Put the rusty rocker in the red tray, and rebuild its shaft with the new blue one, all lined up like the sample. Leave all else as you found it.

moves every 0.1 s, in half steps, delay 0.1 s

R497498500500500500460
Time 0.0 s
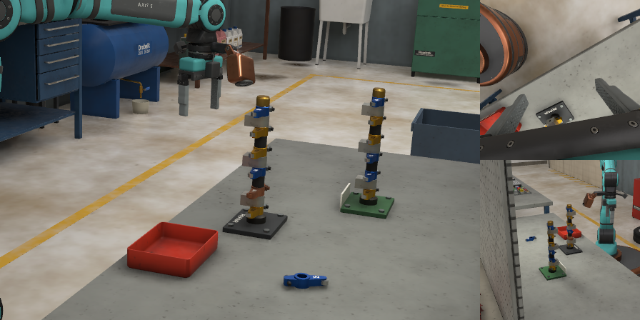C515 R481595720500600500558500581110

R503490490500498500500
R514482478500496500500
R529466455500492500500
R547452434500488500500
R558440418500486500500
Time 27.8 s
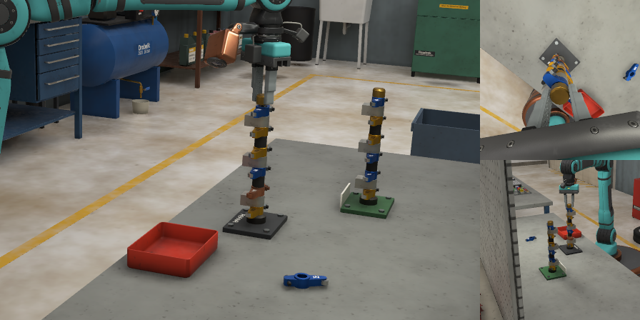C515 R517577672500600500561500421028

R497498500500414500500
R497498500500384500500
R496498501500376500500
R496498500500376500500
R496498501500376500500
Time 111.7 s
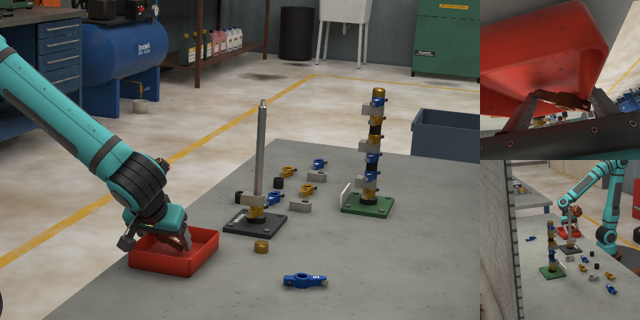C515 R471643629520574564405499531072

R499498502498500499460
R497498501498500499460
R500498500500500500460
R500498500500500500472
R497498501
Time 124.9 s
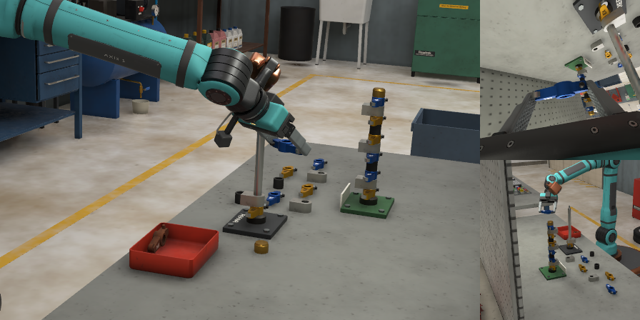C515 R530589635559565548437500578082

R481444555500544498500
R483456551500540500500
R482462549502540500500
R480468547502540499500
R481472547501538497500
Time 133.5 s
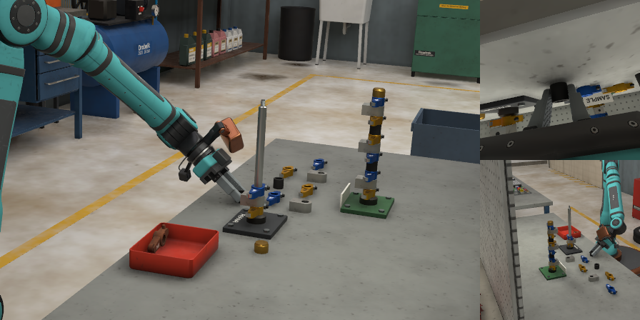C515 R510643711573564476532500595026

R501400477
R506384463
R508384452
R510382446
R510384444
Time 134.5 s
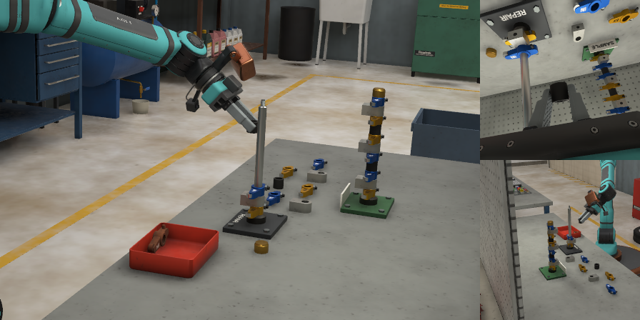C515 R514593691572565476532500595026

R510386444
R511396437
R512414433
R511452437
R508490450
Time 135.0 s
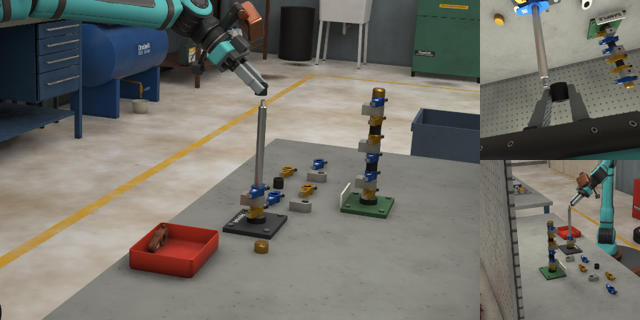C515 R517570676572565476532500595026

R504508469
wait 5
R496496499
hold
hold
hold
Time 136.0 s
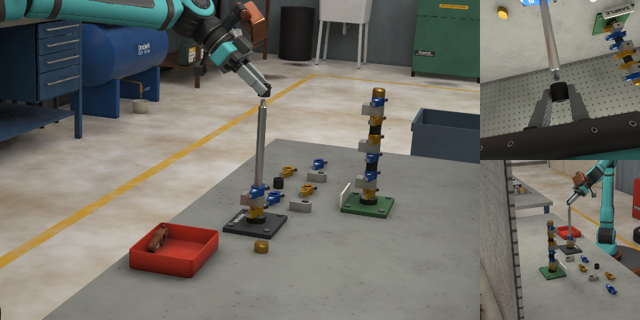C515 R519571671573564476532500595026

R497508501
R497518501
R497522501
R496520499
R496514499
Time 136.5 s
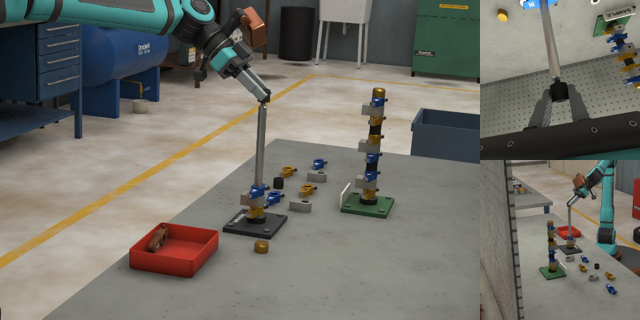C515 R519575671573564476532500595026

R497510501
R497506501
R498506499
R497508498
R498514499
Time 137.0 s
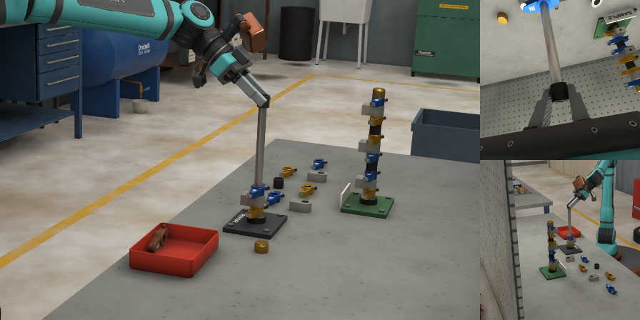C515 R518577671573564476532500595026

R498532499
R498550499
R498578499
R498602499
R498618499
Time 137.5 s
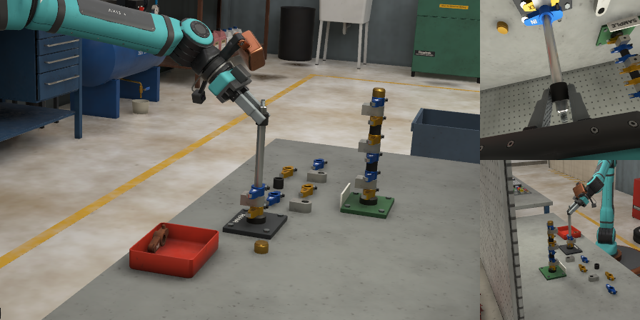C515 R518589671573564476532500595026

R497622501
R497616501
R497604501
R498578499
R498552499
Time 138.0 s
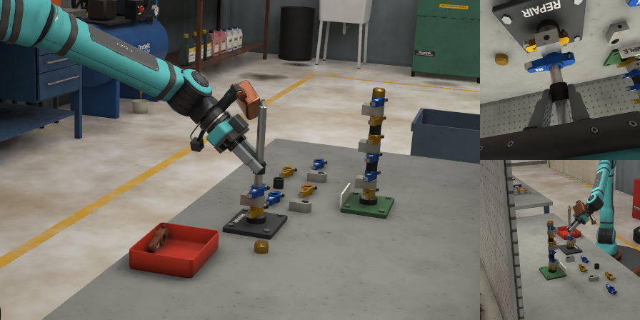C515 R518616671573564476532500595026

R498524499
R497508501
R497498501
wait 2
R498498499500500500526
hold
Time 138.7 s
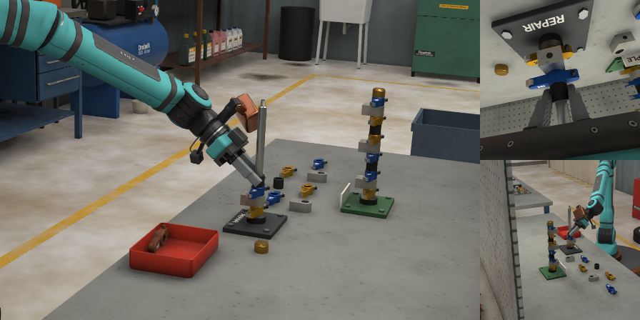C515 R518622671573564476532500595026

hold
R497496501
R491490503
R479480505
R464466514
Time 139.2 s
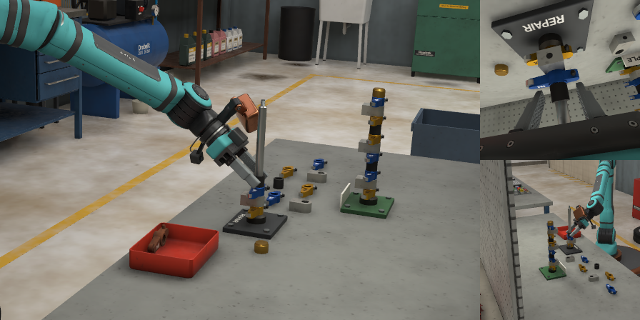C515 R518621671572565476532500595052

R448454527
R455466552500500500540
R483498575500500500540
R513528594500500500540
R528542601
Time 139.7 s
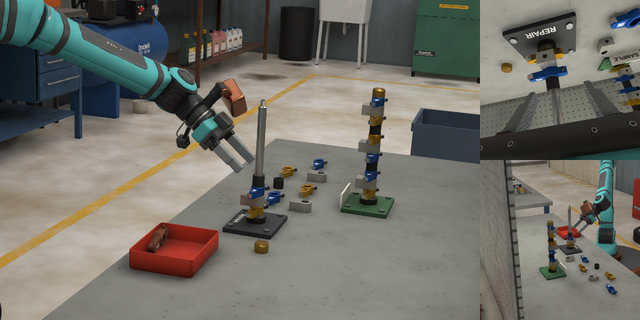C515 R510615680573564476532500595086

R529542602
R528540601
R525540599500498500500
R524538596
R521532582
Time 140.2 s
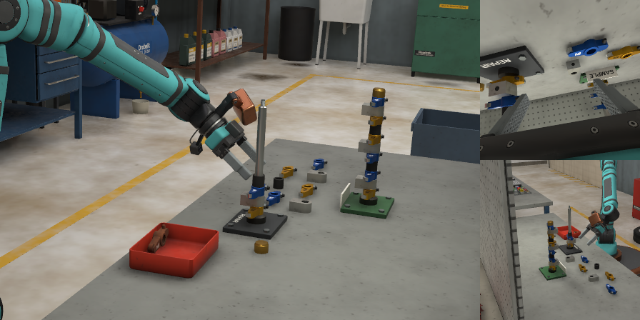C515 R517626704572564475532500595104

R518524563
R510514538
hold
R498498506
hold
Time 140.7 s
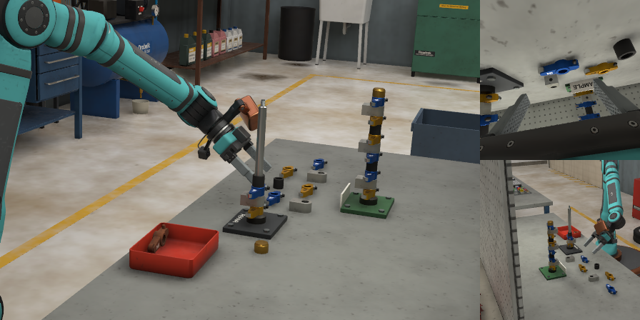C515 R521631718573564476531500595104

hold
hold
R508514496
R518530491
R531552490
R535558488
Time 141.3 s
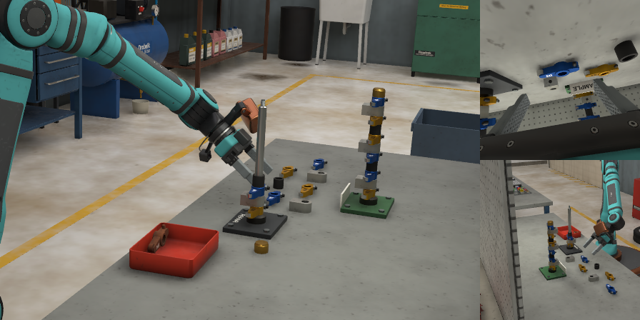C515 R523634717573564476531500595104

R532552488
R521538490
R511518495
hold
hold
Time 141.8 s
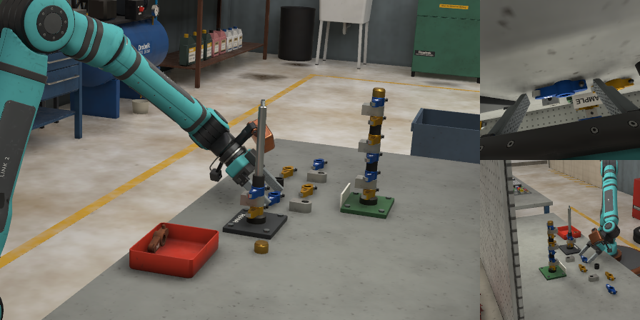C515 R529645715573564476531500595104

R498496499500502500460
R498496499500502500460
R498496499500500500460
R497496501501500498490
R496496499501500498490
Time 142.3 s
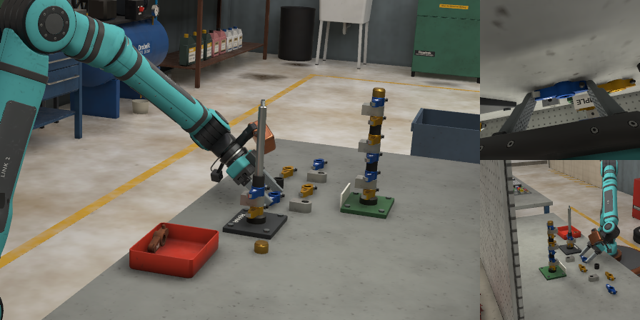C515 R530645715572564476532500595082

R497498501500500500490
hold
hold
hold
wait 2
R498480499
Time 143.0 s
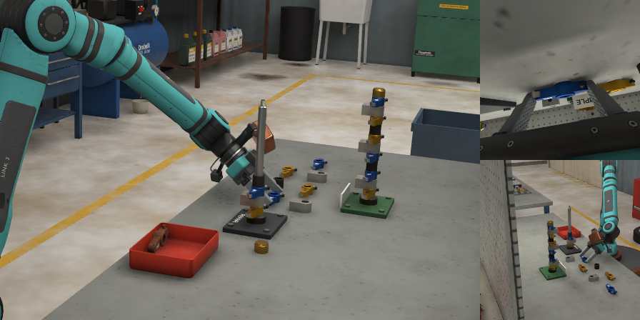C515 R530645715572564476532500595082

R497458498
R491426492
R485406483
R477394470
R469392460
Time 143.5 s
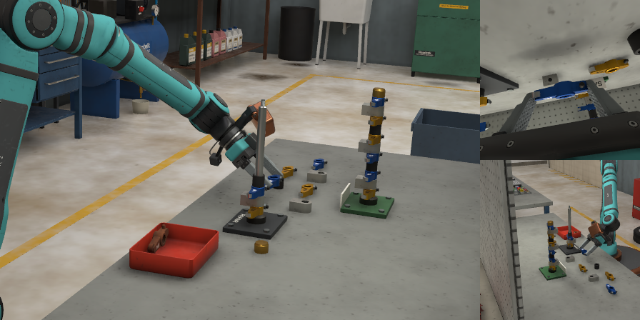C515 R528632713572565476532500595082

R466390455
R464390453
R466392455
R466392455
R465392456
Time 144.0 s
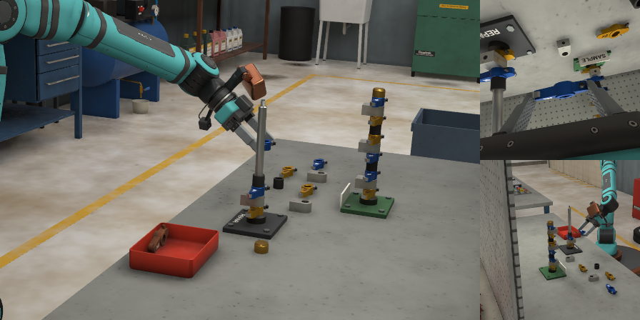C515 R521607703572565476532500595082

R464392453
R465394452
R469396447
R476402435
R490414423
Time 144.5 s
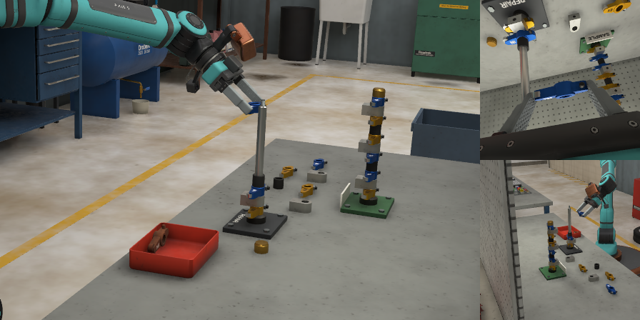C515 R513583691572565476532500595082

R507434412
R520456407
R523476421
R518488442
R509496470
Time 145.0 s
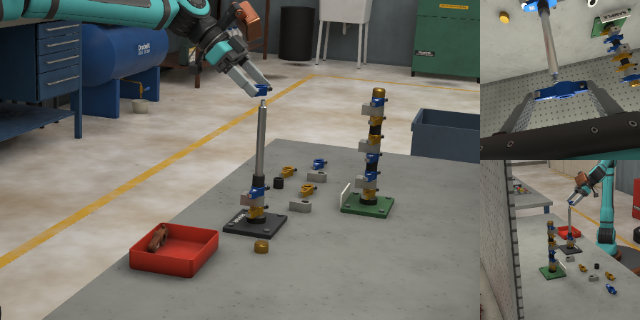C515 R516571672572565476532500595082

R503498488
hold
hold
hold
R496508499
R497518501
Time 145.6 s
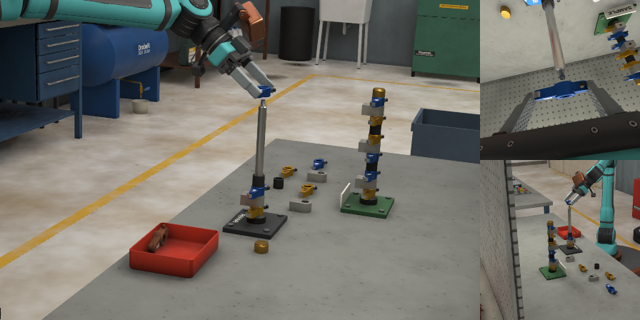C515 R518571669572564476532500595082

R497524501
R497520501
R497514501
R497510501
R497508501
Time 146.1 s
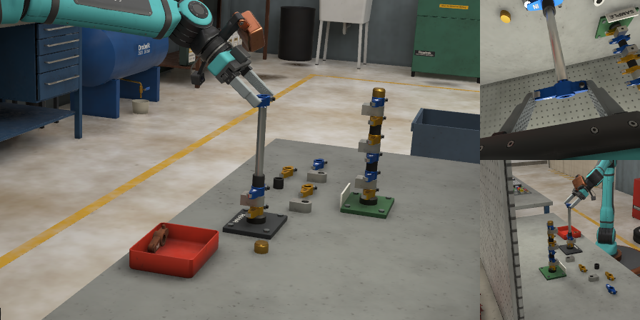C515 R518576669573564476532500595082

R496506499
R496508499
R496512499
R497526501
R497540501
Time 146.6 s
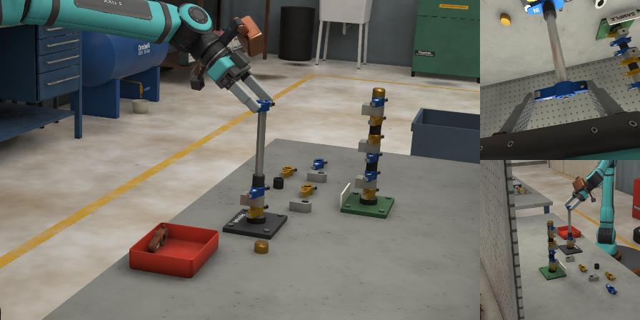C515 R517579669573564476532500595082

R498566499
R498586499
R497602498
R496604499
R496598499
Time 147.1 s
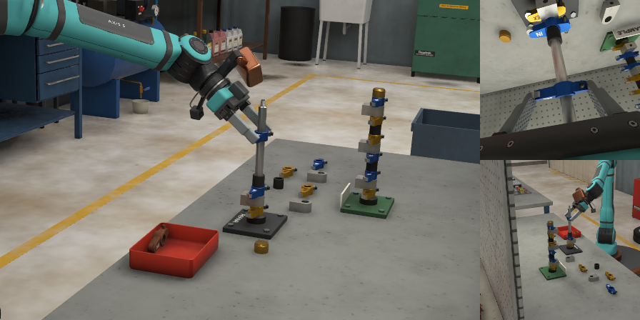C515 R518598669573564476532500595082

R497584501
R497564501
R497542501
R496520499
hold
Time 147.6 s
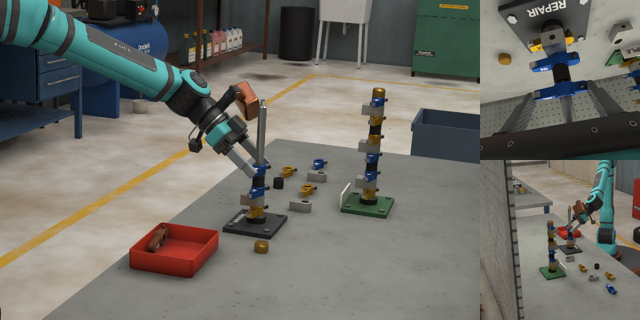C515 R518615670573564476532500595082

hold
R498498499500500500523
hold
hold
hold
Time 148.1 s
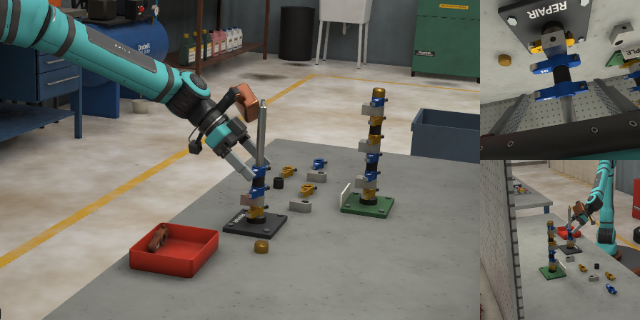C515 R518615669573564476532500595105

R494494501
R485486504
R472476510
R455462523
R447460542500500500460
R465484568500500500460
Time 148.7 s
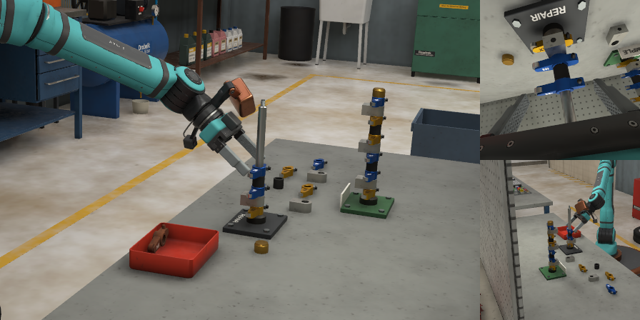C515 R513612671573564476532500595105

R493514588500500500460
R518538597500502500474
R531546596
R546548585
R561550570
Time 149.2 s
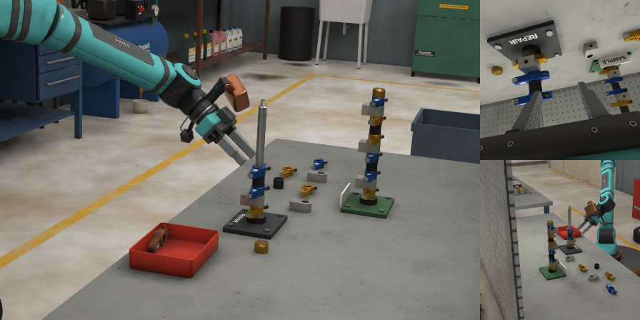C515 R512615691572564475533500595058

R580548549
R593544530
R595540516501502498500
R589536511
R572528507
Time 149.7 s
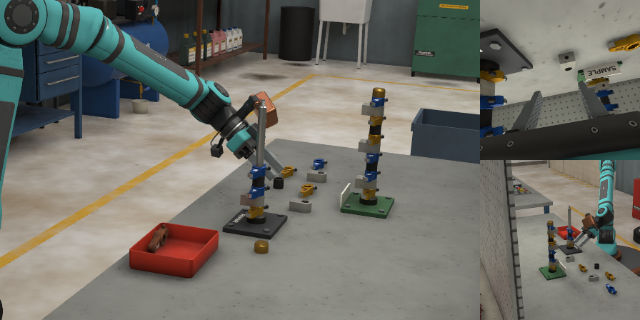C515 R531627702572565475533500594058

R550518504
R525506502
R507500500
hold
hold
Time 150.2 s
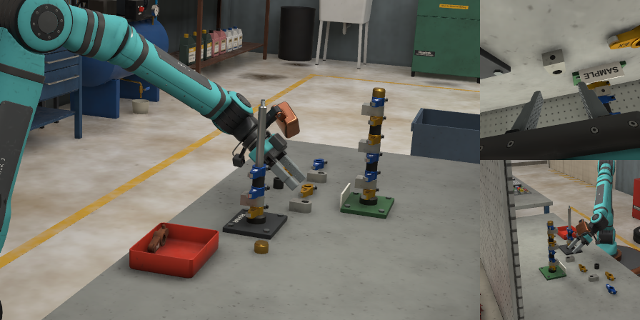C515 R543631703572564474534500594058

R508512496
R519530493
R531552489
R535558487500502500500
R530552487
R521536490
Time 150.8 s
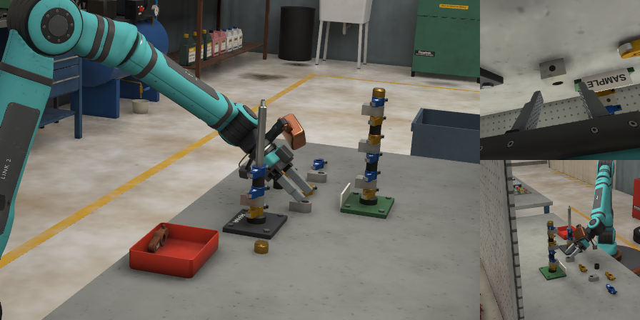C515 R548640701572564474534500594058

R509518494
R501506498
hold
R497496501500500500460
R498496499500500500460
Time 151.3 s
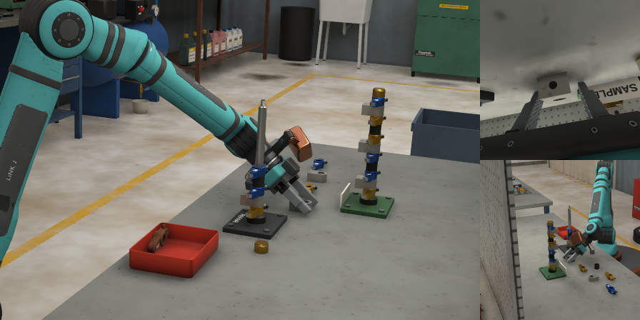C515 R551645700572564474534500594058

R498496499500500500460
R498496499500500500490
R497496501500500500490
R497496501500500500490
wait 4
R498476499
R497452498
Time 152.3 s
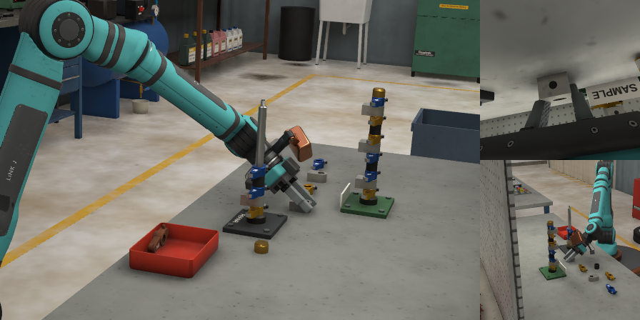C515 R551645700572564474534500594032

R491418492
R482396484
R473382475
R466378468
R463378464498498499500
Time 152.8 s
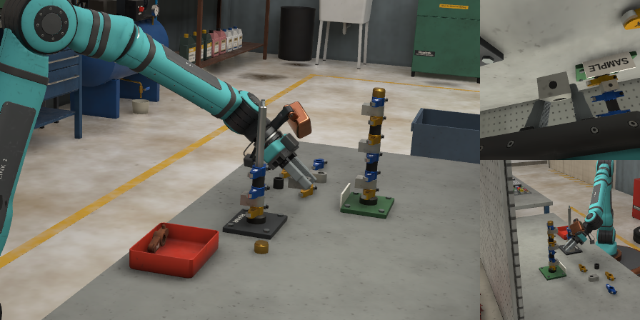C515 R548627698572565474534500594032

R462378463
R462378463
R461378465
R461378465
R462380463500500500500
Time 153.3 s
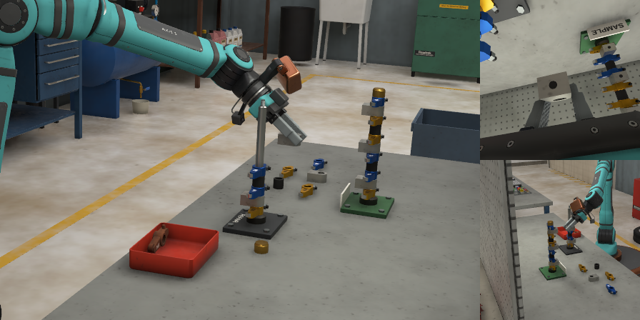C515 R540599689572564474533500594032

R460380462
R457386460500498500500
R443408448
R434438437
R438474439500498500500
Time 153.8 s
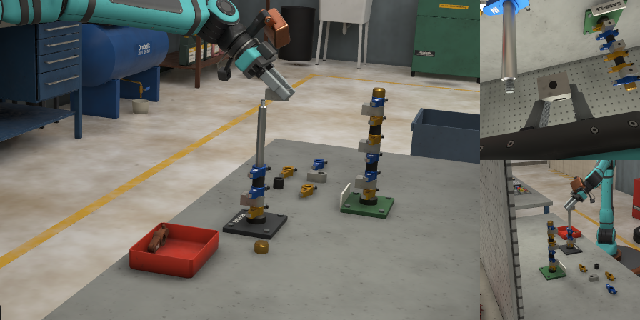C515 R530573680572564475532500595032

R452498453
R474508475
hold
R496498499
hold
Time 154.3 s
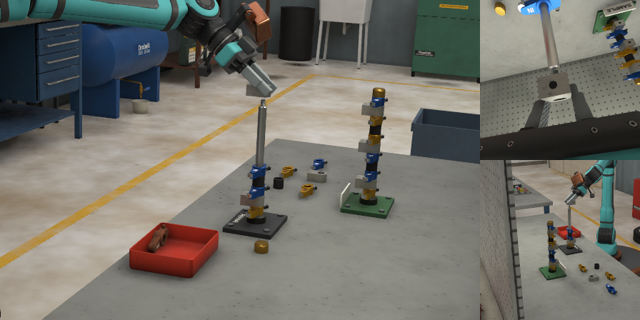C515 R521571670573564476532500595032

hold
hold
R498508499
R497518498
R497522498
R497520501
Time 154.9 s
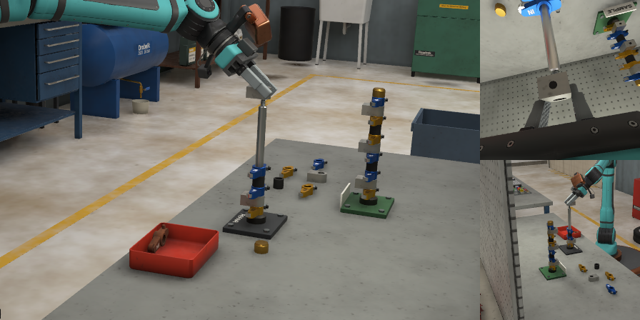C515 R521573670572564476532500595032

R497514501
R497510501
R497506498
R497506498
R497508501
